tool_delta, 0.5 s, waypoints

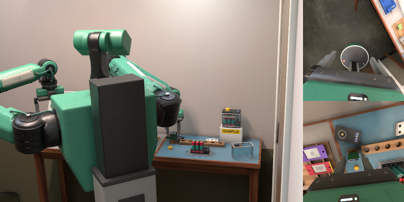R 79 744 1964, 2 100 5, 96 0 -28, 48. L -455 527 1672, 0 100 0, 91 0 41, 110. Camera 806, -1 28 96, 100 5 0

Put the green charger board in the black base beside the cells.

R500500500500501500477 L500500500500500500500
